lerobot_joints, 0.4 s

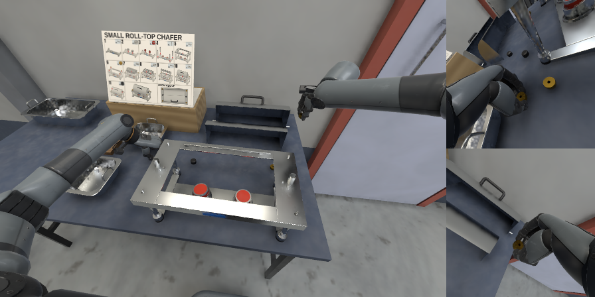R joints 103 57 -117 80 86 -35 54, 753 -241 197, 0 1 -100, 100 -1 0, 18, tips 17 31 123, 25 66 125, 6 63 124, -14 43 56. L joints 30 56 -26 77 91 -66 -56, 607 357 19, 0 2 -100, -49 87 1, 17, tips 17 -32 122, 25 -66 124, 6 -65 124, -13 -40 59. Torso joints 626. Base. Camera 131 10 603, 70 8 -71, 12 -99 0
{"right_j1.pos": 102.6, "right_j2.pos": 56.6, "right_j3.pos": -116.8, "right_j4.pos": 80.3, "right_j5.pos": 86.1, "right_j6.pos": -35.1, "right_j7.pos": 54.1, "right_grip.pos": 18, "right_thumb_x.pos": 17.1, "right_thumb_y.pos": 30.6, "right_thumb_z.pos": 123.1, "right_index_x.pos": 25.3, "right_index_y.pos": 66.2, "right_index_z.pos": 124.8, "right_middle_x.pos": 5.6, "right_middle_y.pos": 63.5, "right_middle_z.pos": 124.0, "right_ring_x.pos": -13.6, "right_ring_y.pos": 42.7, "right_ring_z.pos": 56.0, "left_j1.pos": 30.1, "left_j2.pos": 56.1, "left_j3.pos": -26.3, "left_j4.pos": 76.6, "left_j5.pos": 91.2, "left_j6.pos": -66.5, "left_j7.pos": -56.2, "left_grip.pos": 18, "left_thumb_x.pos": 16.9, "left_thumb_y.pos": -31.6, "left_thumb_z.pos": 122.5, "left_index_x.pos": 25.2, "left_index_y.pos": -65.8, "left_index_z.pos": 124.3, "left_middle_x.pos": 5.6, "left_middle_y.pos": -65.1, "left_middle_z.pos": 123.7, "left_ring_x.pos": -13.3, "left_ring_y.pos": -40.5, "left_ring_z.pos": 58.9, "t1.pos": 626.2, "forward.pos": 0.0, "left.pos": 0.0, "turn_left.pos": 0.0}

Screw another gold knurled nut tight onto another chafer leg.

{"right_j1.pos": 103.3, "right_j2.pos": 63.8, "right_j3.pos": -114.2, "right_j4.pos": 89.4, "right_j5.pos": 89.2, "right_j6.pos": -32.2, "right_j7.pos": 39.9, "right_grip.pos": 3, "right_thumb_x.pos": 18.1, "right_thumb_y.pos": 39.4, "right_thumb_z.pos": 120.7, "right_index_x.pos": 24.3, "right_index_y.pos": 58.5, "right_index_z.pos": 122.6, "right_middle_x.pos": 5.6, "right_middle_y.pos": 61.5, "right_middle_z.pos": 123.4, "right_ring_x.pos": -13.4, "right_ring_y.pos": 42.6, "right_ring_z.pos": 56.3, "left_j1.pos": 31.5, "left_j2.pos": 60.5, "left_j3.pos": -23.2, "left_j4.pos": 82.4, "left_j5.pos": 93.0, "left_j6.pos": -71.2, "left_j7.pos": -50.7, "left_grip.pos": 3, "left_thumb_x.pos": 18.0, "left_thumb_y.pos": -42.7, "left_thumb_z.pos": 119.3, "left_index_x.pos": 24.7, "left_index_y.pos": -59.6, "left_index_z.pos": 122.6, "left_middle_x.pos": 5.6, "left_middle_y.pos": -60.2, "left_middle_z.pos": 121.9, "left_ring_x.pos": -13.3, "left_ring_y.pos": -41.5, "left_ring_z.pos": 56.9, "t1.pos": 626.3, "forward.pos": 0.0, "left.pos": 0.0, "turn_left.pos": 0.0}
